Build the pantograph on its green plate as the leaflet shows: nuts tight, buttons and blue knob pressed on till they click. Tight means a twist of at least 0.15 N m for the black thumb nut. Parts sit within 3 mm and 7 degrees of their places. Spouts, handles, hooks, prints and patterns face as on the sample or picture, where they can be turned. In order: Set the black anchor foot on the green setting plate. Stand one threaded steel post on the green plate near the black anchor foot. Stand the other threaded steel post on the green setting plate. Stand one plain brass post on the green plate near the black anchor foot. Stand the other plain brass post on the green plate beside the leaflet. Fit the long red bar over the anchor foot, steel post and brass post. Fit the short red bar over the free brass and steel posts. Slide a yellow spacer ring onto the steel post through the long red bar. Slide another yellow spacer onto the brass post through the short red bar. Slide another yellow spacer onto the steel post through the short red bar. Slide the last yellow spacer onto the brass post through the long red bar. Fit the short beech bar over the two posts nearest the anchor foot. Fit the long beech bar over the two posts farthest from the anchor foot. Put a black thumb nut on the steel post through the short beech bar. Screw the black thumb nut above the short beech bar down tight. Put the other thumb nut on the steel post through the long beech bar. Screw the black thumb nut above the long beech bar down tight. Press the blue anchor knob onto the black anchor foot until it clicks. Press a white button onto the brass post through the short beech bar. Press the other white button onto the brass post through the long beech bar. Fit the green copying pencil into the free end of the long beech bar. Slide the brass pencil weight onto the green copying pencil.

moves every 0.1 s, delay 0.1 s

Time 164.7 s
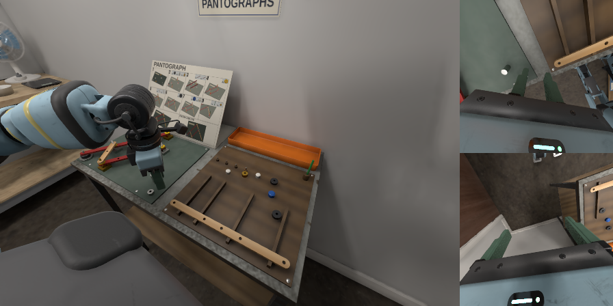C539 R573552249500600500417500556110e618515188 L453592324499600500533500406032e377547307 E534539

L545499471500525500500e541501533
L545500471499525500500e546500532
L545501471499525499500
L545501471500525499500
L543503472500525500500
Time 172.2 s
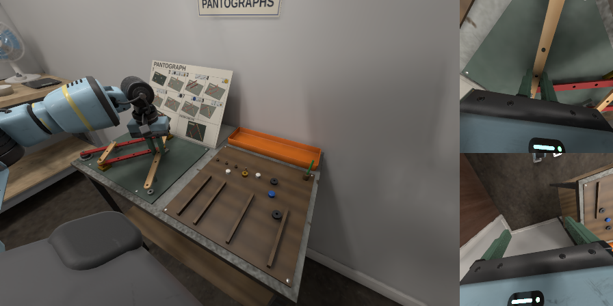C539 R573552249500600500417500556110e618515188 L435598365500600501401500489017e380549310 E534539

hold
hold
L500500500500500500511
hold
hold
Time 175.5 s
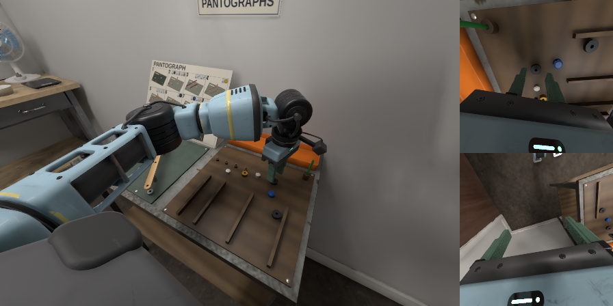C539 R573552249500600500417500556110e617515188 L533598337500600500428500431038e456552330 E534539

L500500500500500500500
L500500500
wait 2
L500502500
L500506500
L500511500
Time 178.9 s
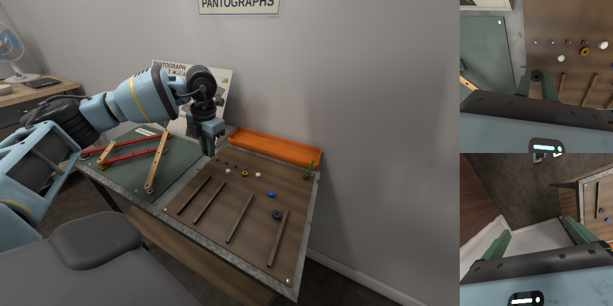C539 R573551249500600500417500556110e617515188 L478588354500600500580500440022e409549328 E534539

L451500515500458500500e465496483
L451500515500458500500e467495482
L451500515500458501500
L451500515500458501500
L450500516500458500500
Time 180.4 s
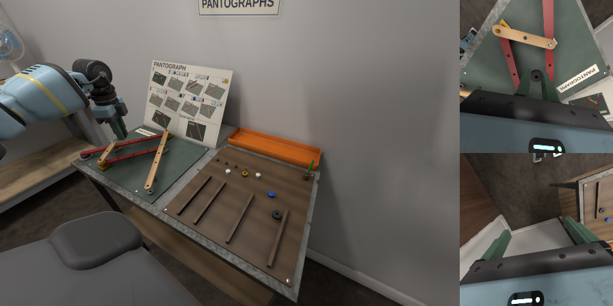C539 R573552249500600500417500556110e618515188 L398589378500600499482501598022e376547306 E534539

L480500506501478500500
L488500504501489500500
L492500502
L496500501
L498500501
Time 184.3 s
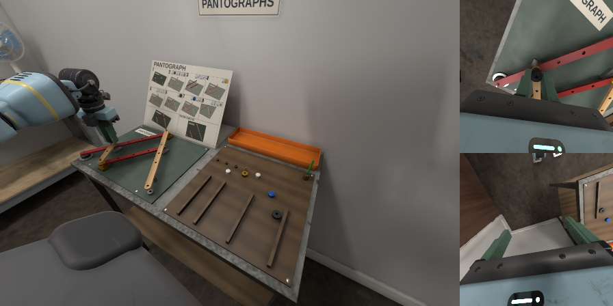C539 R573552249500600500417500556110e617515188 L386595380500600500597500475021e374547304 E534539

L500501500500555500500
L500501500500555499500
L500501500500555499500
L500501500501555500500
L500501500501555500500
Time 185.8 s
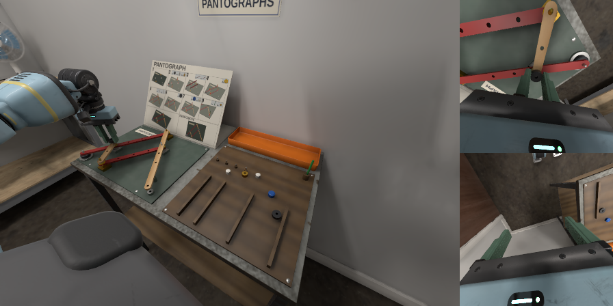C539 R573552249500600500417500556110e617515188 L386595380500600500400500495029e374547303 E534539

hold
hold
hold
hold
L500500500500493500500
L500500500500484500500
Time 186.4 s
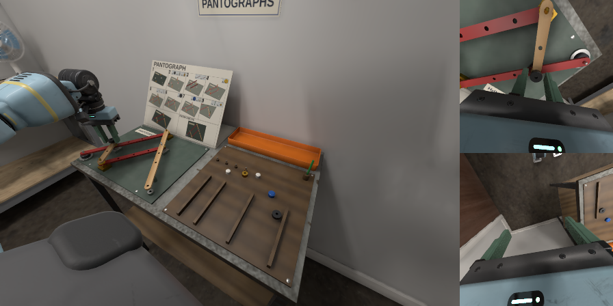C539 R573552249500600500417500556110e617515188 L386596380500600500400500496032e374547303 E534539

L500500500500469500500
L500500500500455500500
L500500500499449500500
L500500500499446500500
L500500500500445500500
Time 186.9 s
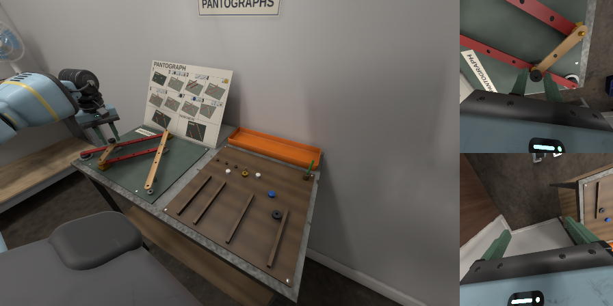C539 R573552249500600500417500556110e617515188 L386595380500600500428500431032e374547303 E534539

L500500500500446500500
L500500500500446500500
L500500500500446500500
L500500500500446500500
L500500500500446500500
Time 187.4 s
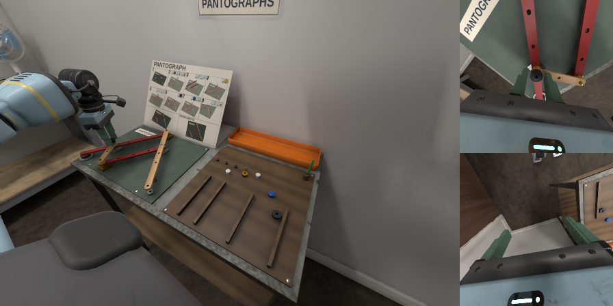C539 R573552249500600500417500556110e617515188 L386595380500600500521500402032e374547303 E534539

L500500500500445500500
L500500500500445500500
L500500500500445500500
L500500500499446500500
L500500500499446500500
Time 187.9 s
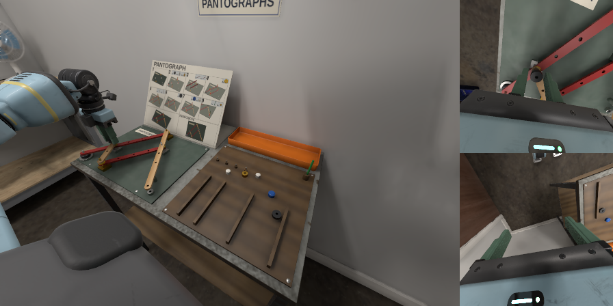C539 R573552249500600500417500556110e617515188 L386595380500600500595500467032e374547303 E534539

L501500500500446500500
L501500500500446500500
L500500500500446500500
L500500500500446500500
L500500500499446500500
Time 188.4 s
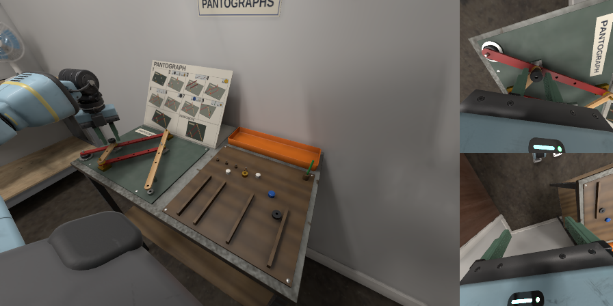C539 R573552249500600500417500556110e617515188 L386596380500600500577500563032e374548303 E534539

L500500500499445500500
L500500500500446500500
L500500500500446500500
L500500500499446500500
L500500500499447500500
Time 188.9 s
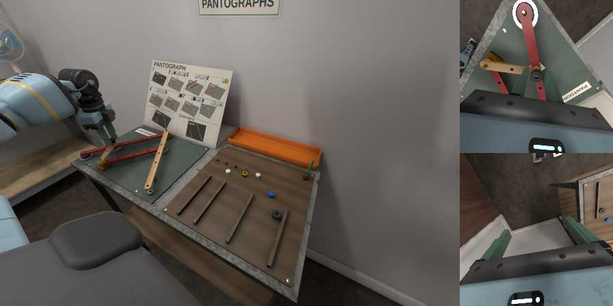C539 R573552249500600500417500556110e617515188 L386595380500600500486500599032e374548303 E534539

L500500500500450500500
L500500500500463500500
L500500500500477500500
L500501500500490500500
L500500500
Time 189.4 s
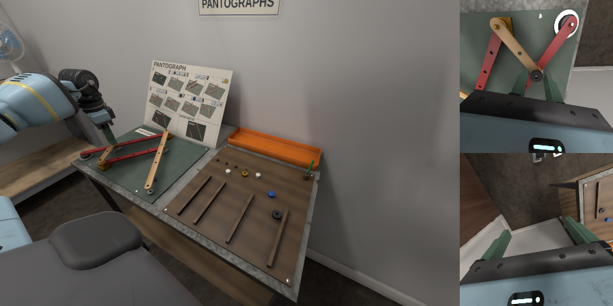C539 R573552249500600500417500556110e617515188 L386596380501600500427500568032e374548303 E534539

hold
L500500500500500500468
hold
hold
L500500500
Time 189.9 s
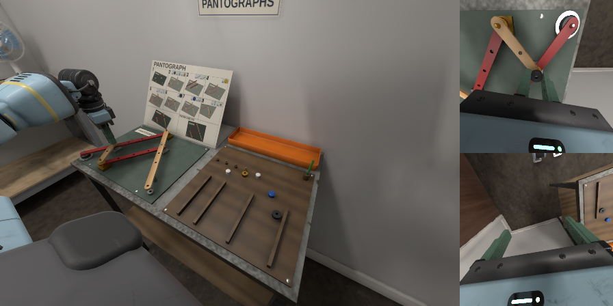C539 R573552249500600500417500556110e617515188 L386596380500600500426500567021e374548303 E534539

L500500500500501500500
L500500500500507500500
L500500500500515500500
L500500500500530500500
L500500500500545500500
L500500500500552500500
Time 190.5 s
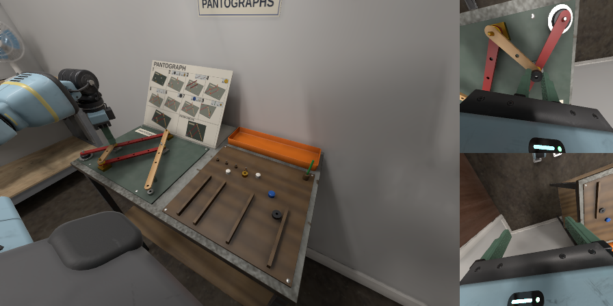C539 R573552249500600500417500556110e617515188 L386596380500600500445500583021e374548303 E534539

L500500500500553500500
L500500500500554500500
L500500500501555500500
L500500500501555500500
L500500500500555500500
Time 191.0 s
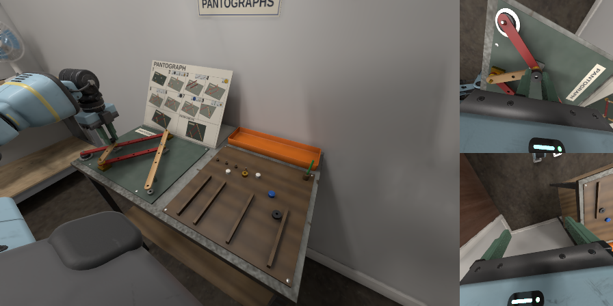C539 R573552249500600500417500556110e617515188 L386596380500600500540500592021e374548304 E534539

L500500500500555500500
L500500500501555500500
L500500500501554500500
L500500500500555500500
L500500500500555500500
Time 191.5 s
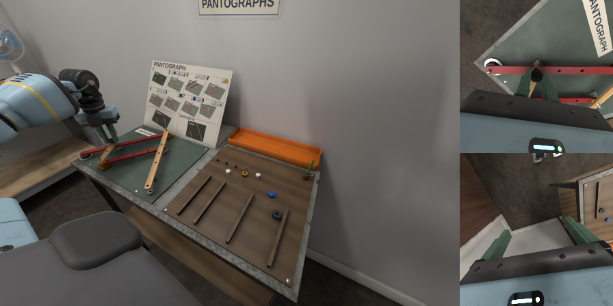C539 R573552249500600500417500556110e617515188 L386596380500600500599500514021e374548303 E534539

L500500500500555500500
L500500500500554500500
L500500500500554500500
L500500500500555499500
L500500500500554499500
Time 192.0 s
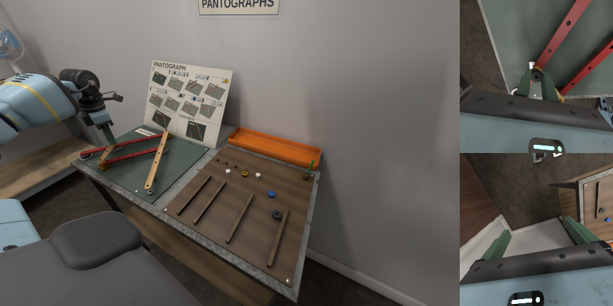C539 R573552249500600500417500556110e617515188 L386596380500600500563500422021e374548304 E534539

L500500500501555500500
L500500500501554500500
L500500500500555500500
L500500500500555500500
L500500500500554500500
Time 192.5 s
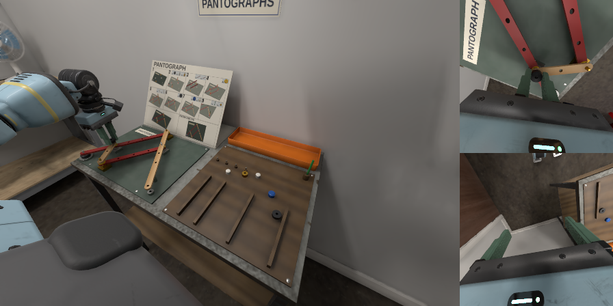C539 R573552249500600500417500556110e618515188 L386596380500600501466501406021e374548303 E534539

L500500500500554500500
L500500500500553500500
L500500500500550500500
L500500500500537500500
L500500500500522500500
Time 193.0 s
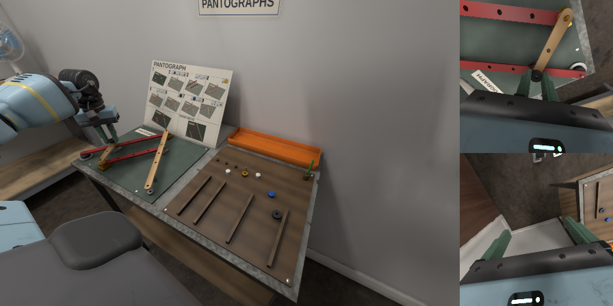C539 R573552249500600500417500556110e617515188 L386596380500600500403500477021e374548303 E534539

L500500500500511500500
hold
hold
L500500500500500500511
hold
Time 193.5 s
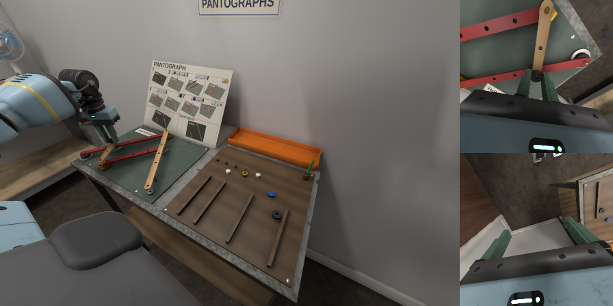C539 R573552249500600500417500556110e617515188 L386596380500600500400500498021e374548303 E534539

hold
hold
L500500500500499500500
L500500500500493500500
L500500500500485500500
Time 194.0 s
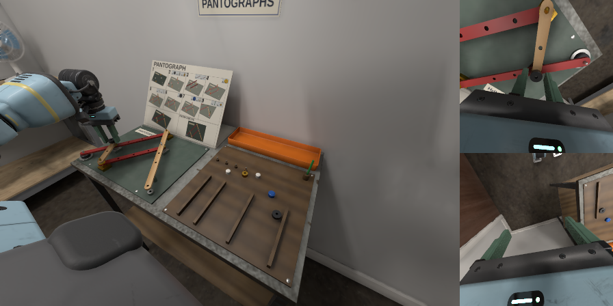C539 R573552249500600500417500556110e617515188 L386596380500600500400500497032e374548303 E534539

L500499500500470500500
L500499500500455500500
L500500500500448500500
L500501500500446500500
L500500500499445500500
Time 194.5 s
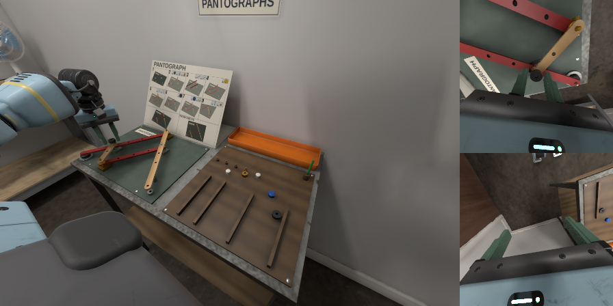C539 R573552249500600500417500556110e617515188 L386596380500600501421501439032e374548303 E534539

L500500500499445500500
L500500500500445500500
L500500500500446500500
L500500500500447500500
L500500500500445500500
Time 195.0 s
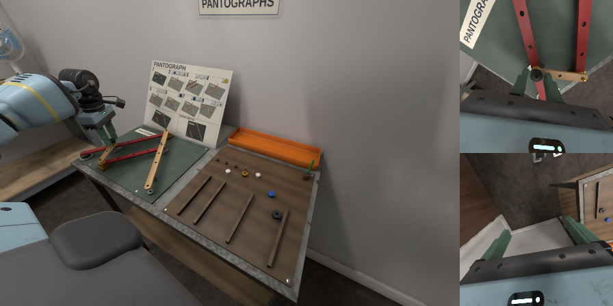C539 R573552249500600500417500556110e617515188 L386596380500600500511500401032e374548304 E534539

L500500500500445500500
L500500500500446500500
L500500500500446500500
L500500500500446500500
L500500500500446500500
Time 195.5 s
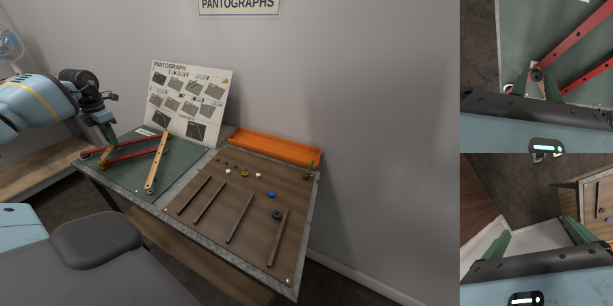C539 R573552249500600500417500556110e617515188 L386596380500600500591500458032e374548303 E534539

L500500500500446500500
L500500500499445500500
L500500500499446500500
L500500500500446500500
L500500500500446500500
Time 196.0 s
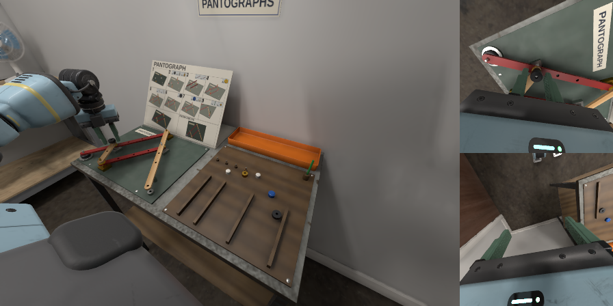C539 R573552249500600500417500556110e617515188 L386596380500600500583500556032e374549304 E534539

L500500500500446500500
L500500500499445500500
L500500500499446500500
L500500500500446500500
L500500500500447500500
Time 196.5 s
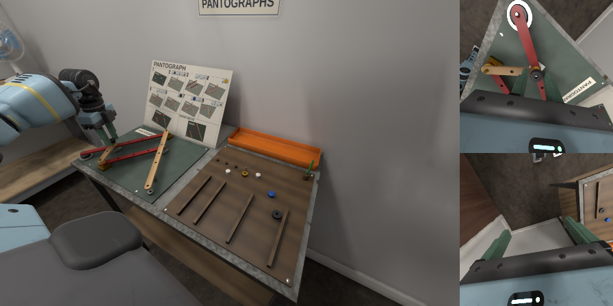C539 R573552249500600500417500556110e617515188 L386596380500600500496500600032e374549304 E534539

L500500500499450500500
L500500500499463500500
L500500500500478500500
L500500500500490500500
hold
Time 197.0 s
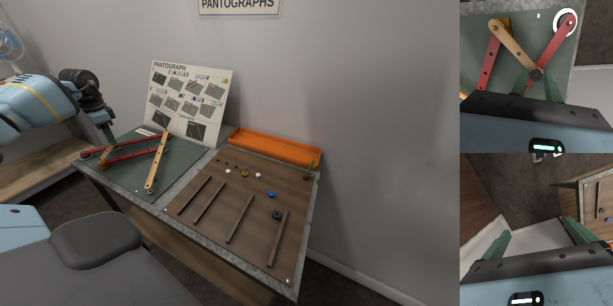C539 R573552249500600500417500556110e617515188 L386596380501600500428500569032e374549304 E534539

L500500500
L500500500500500500468
hold
hold
hold
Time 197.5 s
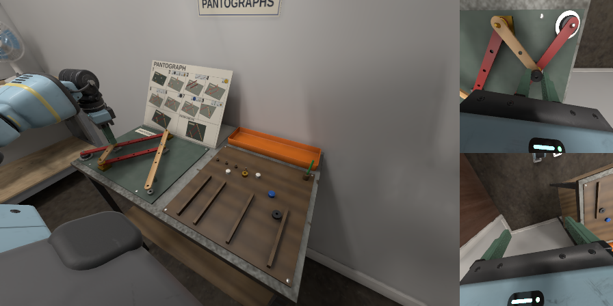C539 R573552249500600500417500556110e617515188 L386596380501600500426501567021e374549304 E534539

L500500500500501500500
L500500500500507500500
L500501500500515500500
L500501500500530500500
L500501500500545500500
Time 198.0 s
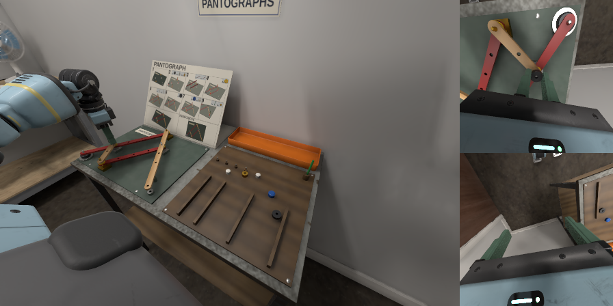C539 R573552249500600500417500556110e617515188 L386596380500600500434501575021e374549304 E534539

L500501500500552500500
L500501500501554500500
L500501500501554500500
L500500500500554500500
L500500500500554500500
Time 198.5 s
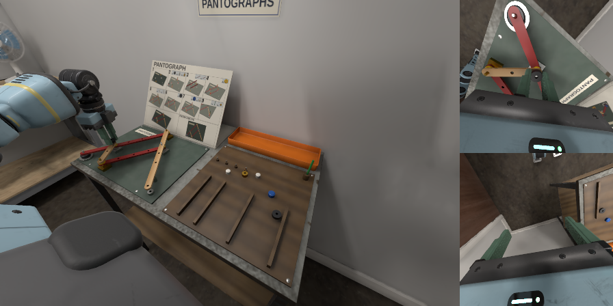C539 R573552249500600500417500556110e617515188 L386596380500600500521500598021e374549304 E534539

L500500500500555500500
L500500500501554500500
L500500500501555500500
L500500500500555500500
L500500501500555500500
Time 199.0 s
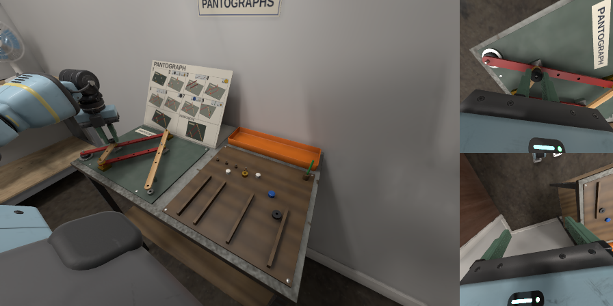C539 R573552249500600500417500556110e617515188 L386596379500600500594500533021e374549303 E534539

L500500501500554500500
L500500500500554500500
L500500500501554500500
L500500500501554499500
L500500500500555500500
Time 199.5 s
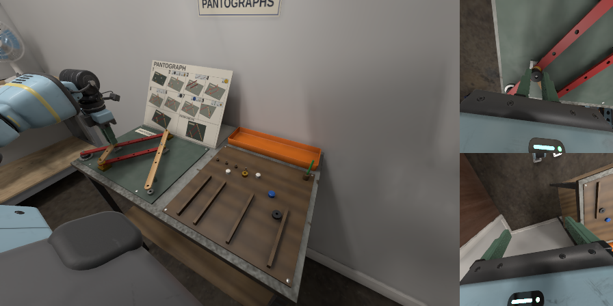C539 R573552249500600500417500556110e617515188 L386596379500600500577501437021e374549303 E534539

L500500501500555500500
L500500501500554500500
L500500500500553500500
L500500500501554500500
L500500500500554499500
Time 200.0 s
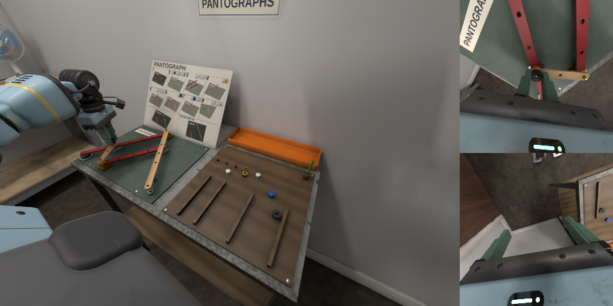C539 R573552249500600500417500556110e618515188 L386596380500600500486500401021e374549304 E534539

L500500500500555500500
L501500500500555500500
L500500500500553500500
L500500500500549500500
L500500500500537500500
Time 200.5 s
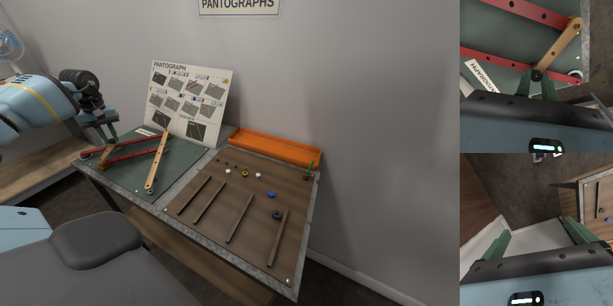C539 R573552249500600500417500556110e618515188 L386596380500600500409500459021e374549304 E534539

L500500500500523500500
L500500500500511500500
hold
hold
L500500500500500500511
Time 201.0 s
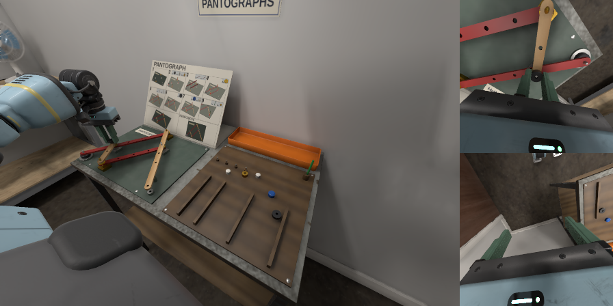C539 R573552249500600500417500556110e617515188 L386596380500600500400500498021e374549304 E534539

hold
hold
hold
L500500500500499500500
L500500500500493500500
